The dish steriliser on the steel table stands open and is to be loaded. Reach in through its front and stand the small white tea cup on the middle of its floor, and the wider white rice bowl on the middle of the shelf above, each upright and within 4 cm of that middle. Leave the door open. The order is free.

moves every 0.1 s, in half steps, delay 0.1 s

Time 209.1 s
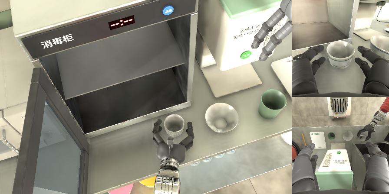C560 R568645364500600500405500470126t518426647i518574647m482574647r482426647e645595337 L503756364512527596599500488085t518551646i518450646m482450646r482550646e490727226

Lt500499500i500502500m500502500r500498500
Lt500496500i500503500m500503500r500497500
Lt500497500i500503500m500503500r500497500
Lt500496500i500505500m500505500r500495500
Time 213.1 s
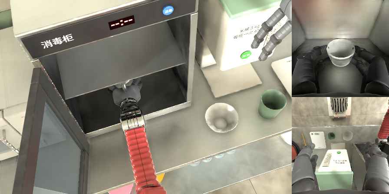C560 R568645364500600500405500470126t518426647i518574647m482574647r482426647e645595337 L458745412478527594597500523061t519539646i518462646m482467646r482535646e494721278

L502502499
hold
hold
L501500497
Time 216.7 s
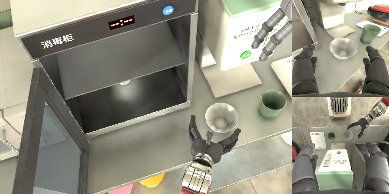C560 R568645364500600500405500470126t518426647i518574647m482574647r482426647e645595337 L536745356533543584593500464126t518574647i518426647m482426647r482574646e488726229

L504498498
hold
hold
hold
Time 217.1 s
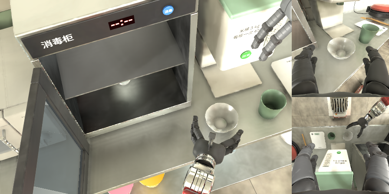C560 R568645364500600500405500470126t518426647i518574647m482574647r482426647e645595337 L537745356533542584593500464126t518574647i518426647m482426647r482574646e489726229

L509516513
L517538530500502500500
L524552544
L526552552
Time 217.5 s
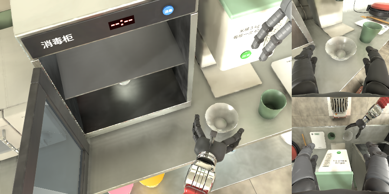C560 R568645364500600500405500470126t518426647i518574647m482574647r482426647e645595337 L540752361534542584593500463126t518574647i518426647m482426647r482574646e492730234

L526538548
L518522538
L511508522
hold
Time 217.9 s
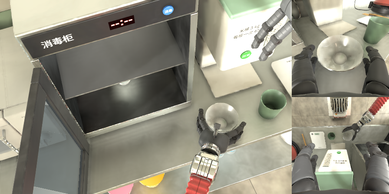C560 R568645364500600500405500470126t518426647i518574647m482574647r482426647e645595337 L544758370534542584593500463126t518574647i518426647m482426647r482574646e498734242

hold
hold
Lt500496500i500503500m500503500r500496500
Lt500495500i500505500m500505500r500495500
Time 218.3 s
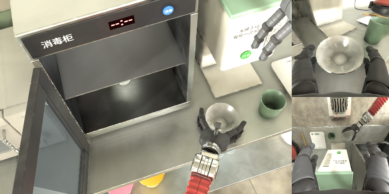C560 R568645364500600500405500470126t518426647i518574647m482574647r482426647e645595337 L544758370534542584593500463126t518573647i518427647m482427647r482573647e498734242

Lr500495500
Lt500496500i500504500m500504500r500495500
Li500504500m500504500r500495500
Lt500497500m500504500r500495500
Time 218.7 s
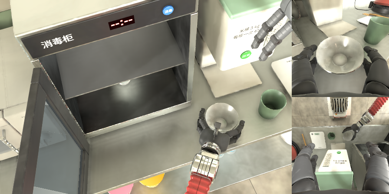C560 R568645364500600500405500470126t518426647i518574647m482574647r482426647e645595337 L544758370534542584593500463116t518566647i518435647m482434647r482564647e498734242

Lt500497500i500503500m500504500r500495500
Li500503500m500504500r500495500
Lt500497500i500503500r500495500
Lt500497500i500503500m500503500r500495500
Lt500497499i500503499m500503499r500495500
Lt500497499i500503499m500503499r500495500
Lt500497500i500498500m500504500r500495500
Lt500501500m500505500r500495500
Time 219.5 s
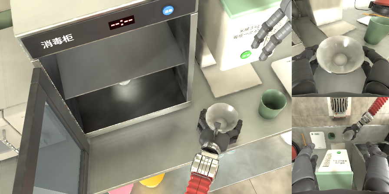C560 R568645364500600500405500470126t518426647i518574647m482574647r482426647e645595337 L544758370534543584593500463105t518561646i518439646m482441646r482555647e498734242

Li500498500m500505500r500495500
Lm500505500r500495500
Lm500505500r500495500
Li500499500m500505500r500495500
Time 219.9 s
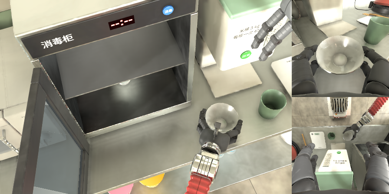C560 R568645364500600500405500470126t518426647i518574647m482574647r482426647e645595337 L544758370534542584593500463109t518562646i518437647m482446646r482550647e498734242

Lm500505500r500495500
Lm500505500r500499500
Lm500505500r500501500
Lt500496500i500501500m500501500r500499500
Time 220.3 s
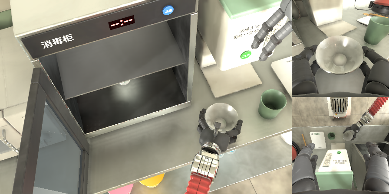C560 R568645364500600500405500470126t518426647i518574647m482574647r482426647e645595337 L544758370534543584593500463110t518562646i518436647m482452646r482546647e498734242

Lt500491501i500507501m500506500r500492500
Lt500488501i500513502m500511500r500486499
Lt500488501i500516502m500516499r500484499
Lm500517499r500487499
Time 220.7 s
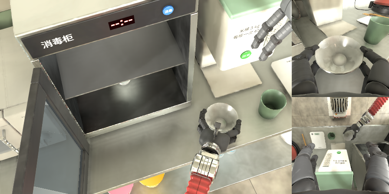C560 R568645364500600500405500470126t518426647i518574647m482574647r482426647e645595337 L544758370534543584593500463103t518557647i518438647m482453647r482543647e498734242

L502492499i500516502
L500482500
L500470500
L499458498
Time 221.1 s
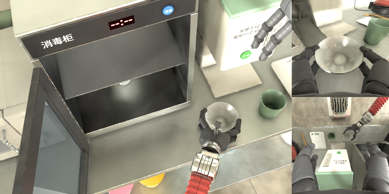C560 R568645364500600500405500470126t518426647i518574647m482574647r482426647e645595337 L544756370534542584593500463102t518557647i518438647m482453646r482542647e498734242

L501462497
L501478497
hold
L500496500
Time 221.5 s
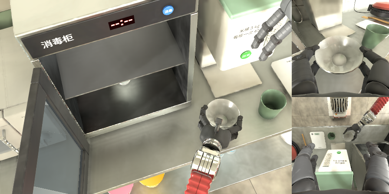C560 R568645364500600500405500470126t518426647i518574647m482574647r482426647e645595337 L544751369534543584593500463102t518557647i518438647m482453647r482542647e497734243

hold
hold
L499470498
L494440496500498500500
L484412495501496502500e478486511
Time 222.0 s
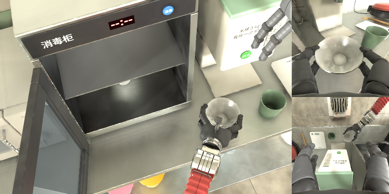C560 R568645364500600500405500470126t518426647i518574647m482574647r482426647e645595337 L543745369533543584593500463102t518557647i518438647m482453647r482542647e496733243

L476396492500494500500e471480514
L464390491502492499500e469476515
L455390491502488499500e469474515
L447398488500488500500
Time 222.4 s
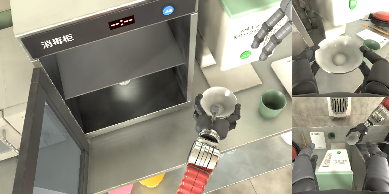C560 R568645364500600500405500470126t518426647i518574647m482574647r482426647e645595337 L536723368528542586595500469102t518557647i518438647m482453647r482542647e490728246

L441402489500486500500
L435408490500484500500
L428410493501484502500
L420418499501484502500
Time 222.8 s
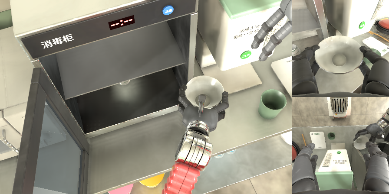C560 R568645364500600500405500470126t518426647i518574647m482574647r482426647e645595337 L524706366520542588598500478102t518557647i518438647m482453647r482542647e484723248

L415426508500482500500
L409434518500480500500
L404444527500480500500e475464521
L402456537502480499500e479468526
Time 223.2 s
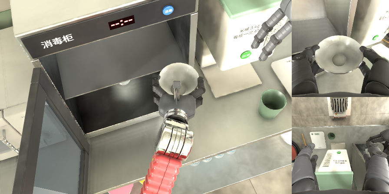C560 R568645364500600500405500470126t518426647i518574647m482574647r482426647e645595337 L505692369508543590600500491102t518557647i518438647m482453647r482542647e477715252

L402462546503480501500
L407474557501482502500
L412482565500484500500
L415492573500484500500
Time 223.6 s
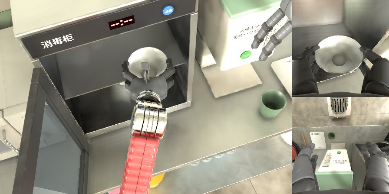C560 R568645364500600500405500470126t518426647i518574647m482574647r482426647e645595337 L482686381495543590600500505102t518557647i518438647m482453647r482542647e474708262

L420498577501486502500
L428506580501488502500
L432510584503488501500
L443516584502490499500
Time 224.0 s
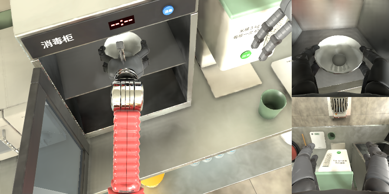C560 R568645364500600500405500470126t518426647i518574647m482574647r482426647e645595337 L466687399487542590599500514102t518557647i518438647m482453647r482542647e478705276

L453516577500492500500e521476561
L470514561501494502500
L482512545
L492514524501498502500
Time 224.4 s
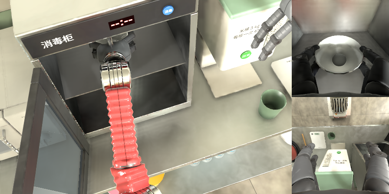C560 R568645364500600500405500470126t518426647i518574647m482574647r482426647e645595337 L458690411483542589598500518102t518557647i518438647m482453647r482542647e481701285

L499510507
L502508499
L503504496
hold
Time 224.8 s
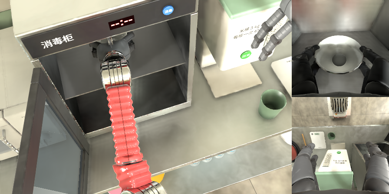C560 R568645364500600500405500470126t518426647i518574647m482574647r482426647e645595337 L457693413483542589598500519102t518557647i518438647m482453647r482542647e482701287

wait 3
L502498499
L504498498
L503498496
hold
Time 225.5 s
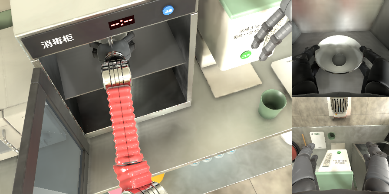C560 R568645364500600500405500470126t518426647i518574647m482574647r482426647e645595337 L457693413483542589598500519102t518557647i518438647m482454647r482542647e482702287

hold
Lt500493501i500511502m500511500r500492500
Lt500498500i500504501m500504500r500497500
Lt500501500i500499500m500499500r500501500
hold
Li500499500m500499500r500501500
L501496497t500501500i500499500m500499500r500501500
Lt500503500i500497500m500497500r500503500
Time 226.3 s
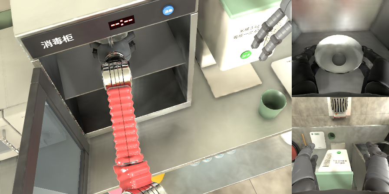C560 R568645364500600500405500470126t518426647i518574647m482574647r482426647e645595337 L457693413483542589598500519106t519559646i518436647m482452647r482543647e482702287

L501496493t500506500i500493500m500491500r500508500
L506494472t500507500i500491500m500482499r500515500
L514492446t500508500i500493500m500483500r500520500
L520488419t500508500m500486500r500520500
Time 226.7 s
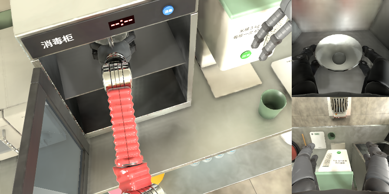C560 R568645364500600500405500470126t518426647i518574647m482574647r482426647e645595337 L458693410483542589598500519121t519565646i518428647m482440647r482554647e481704282

L526486398t500508500m500490500r500517499e468524413
L530486388m500494500e466516403
L530486388t500502500
L531486387r500501500
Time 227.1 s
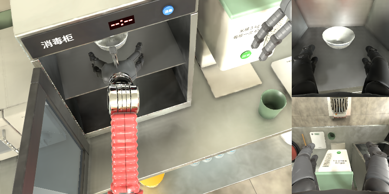C560 R568645364500600500405500470126t518426647i518574647m482574647r482426647e645595337 L464691389482542589598500519126t519575646i518426647m482426646r482574646e475708263

L531488387
L530488389
L528488397
L524490413e491488418
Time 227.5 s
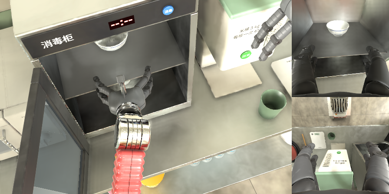C560 R568645364500600500405500470126t518426647i518574647m482574647r482426647e645595337 L470689366482542589598500519126t519574646i518426647m482426647r482574646e472709242

L518492436
L511494463
L505496487
hold
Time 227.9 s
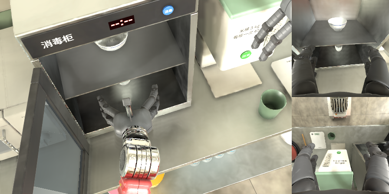C560 R568645363500600500405500470126t518426647i518574647m482574647r482426647e645595337 L473688354483542589598500519126t519574646i518426647m482426647r482574646e471708234

hold
hold
hold
hold
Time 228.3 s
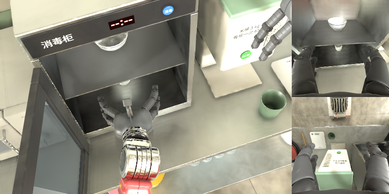C560 R568645363500600500405500470126t518426647i518574647m482574647r482426647e645595337 L473688354483542589598500519126t519574646i518426647m482426647r482574646e471707234

hold
hold
hold
hold
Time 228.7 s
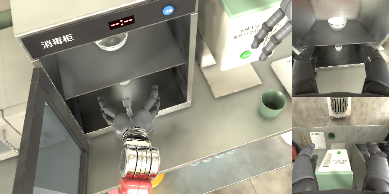C560 R568645364500600500405500470126t518426647i518574647m482574647r482426647e645595337 L473688354483542589598500519126t519574646i518426647m482426647r482574646e471707234

hold
hold
hold
hold
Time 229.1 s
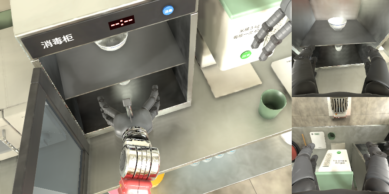C560 R568645364500600500405500470126t518426647i518574647m482574647r482426647e645595337 L473688354483542589598500519126t519574646i518426647m482426647r482574646e471707234

done
